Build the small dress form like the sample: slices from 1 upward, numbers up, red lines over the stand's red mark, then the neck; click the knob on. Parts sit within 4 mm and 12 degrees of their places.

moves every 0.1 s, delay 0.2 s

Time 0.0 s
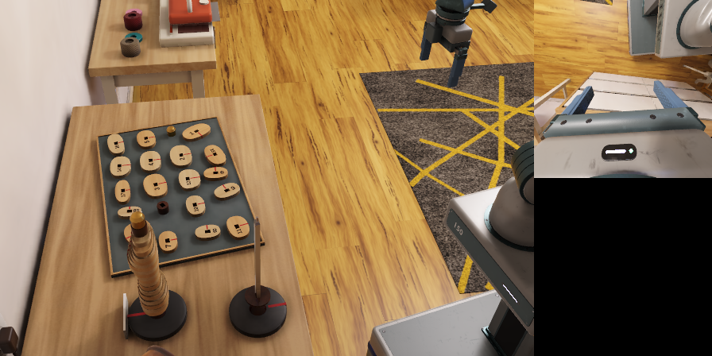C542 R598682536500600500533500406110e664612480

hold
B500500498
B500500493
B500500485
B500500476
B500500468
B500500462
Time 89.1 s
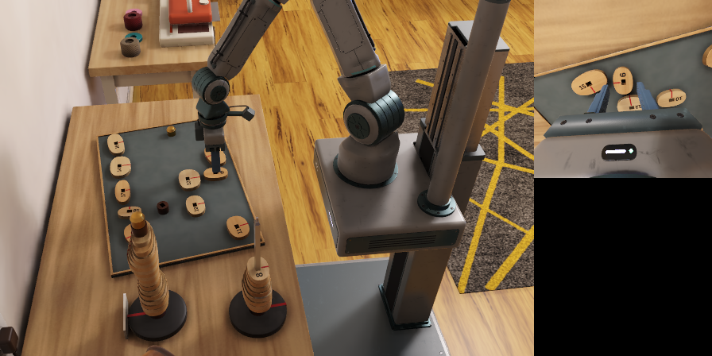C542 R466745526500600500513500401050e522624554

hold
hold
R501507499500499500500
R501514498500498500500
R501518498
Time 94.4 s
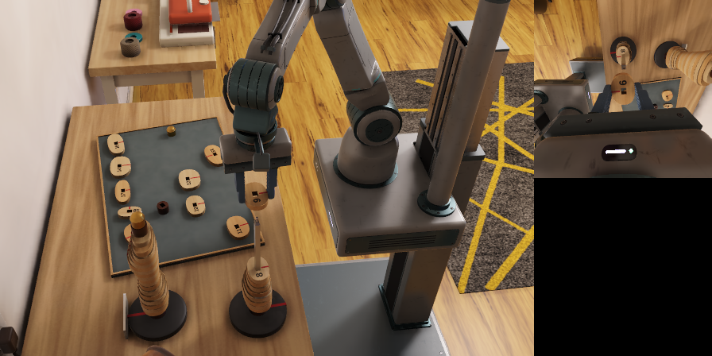C542 R494681427500600500402500479041e523620510

R501513499e497502500
R500514500498500500500
R500515500494500499500
R500520501484500497500
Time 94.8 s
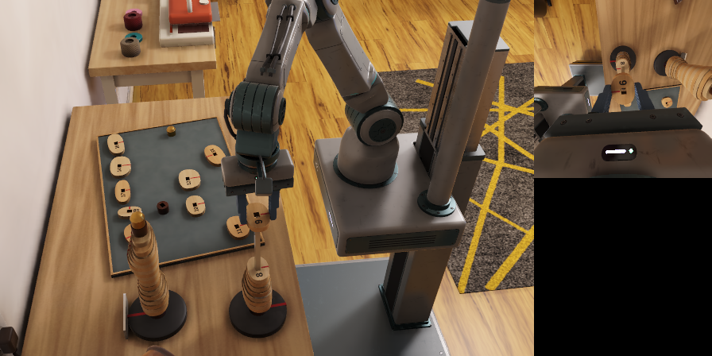C542 R495686421500600500402500479041e518623506

R500527501475500494500e502493541
R500539501468500492500e491500549
R499548501467500492500e476511548
R499549501477500495500e473515530
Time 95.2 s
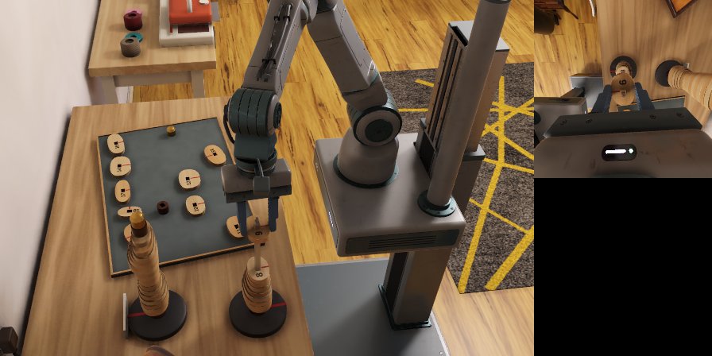C542 R495695421504598481402500479041e519621515

R500542501e477514509
R500532500
R500520500500501500515
R500509500
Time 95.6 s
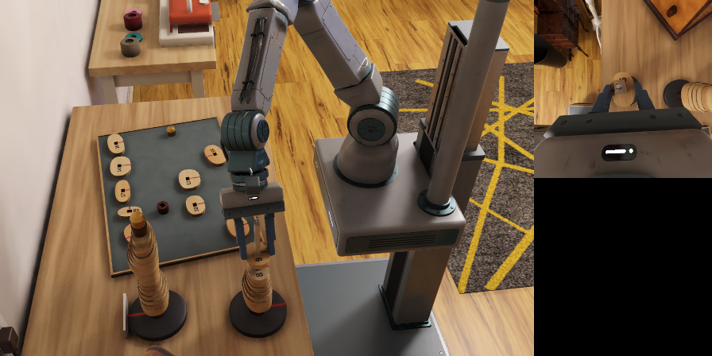C542 R495713421511586451402500479041e510625527

R500503500500500500500
hold
hold
hold
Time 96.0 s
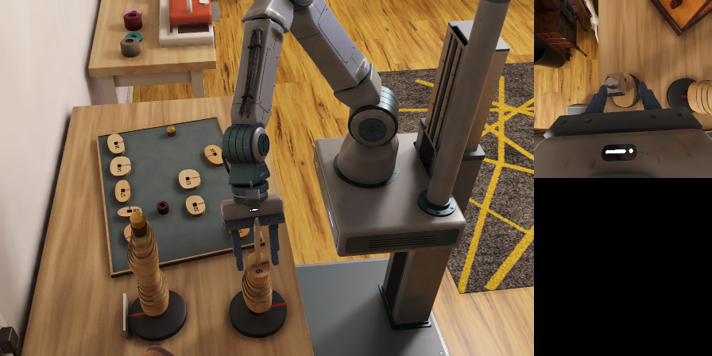C542 R495719421510586451402500479056e508627525

R498492507
R495484516501500500500
R485481535506500501500
R476487550513499503504e518491521
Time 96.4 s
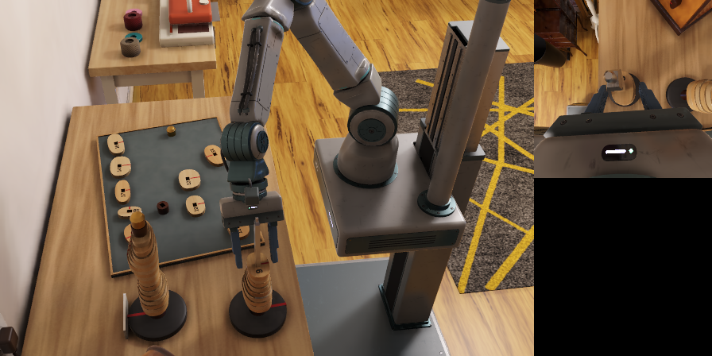C542 R494717422510587451402500479056e508626526

R469500560520499505500e516492511
R466512563524499505500e511494499
R465521563525498505500e505497494
R466526563523498505500e498501496
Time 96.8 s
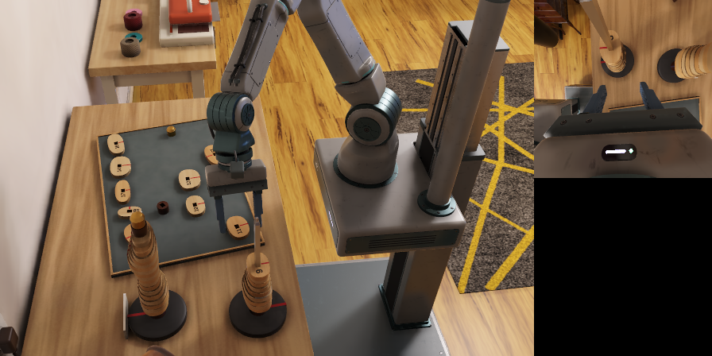C542 R486713440507593465402500478060e515623534

R466529563517498505500e493504503
R466531562512498503500e489507511
R466534560507498502500e486511519
R468536558503498501500e484514524
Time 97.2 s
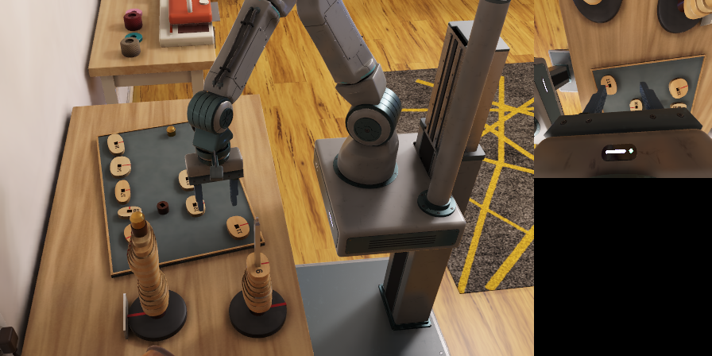C542 R471724468501600496403500476060e515623533

R472535551e484516525
R477533542500498500500
R485527526
R493519513
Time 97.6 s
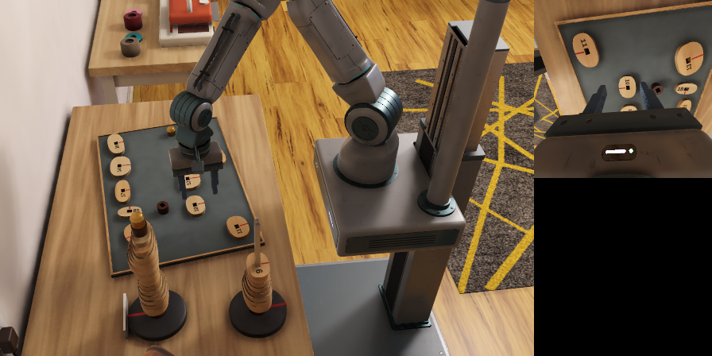C542 R459738491500600500404500473060e509628542

R498510504
hold
hold
hold
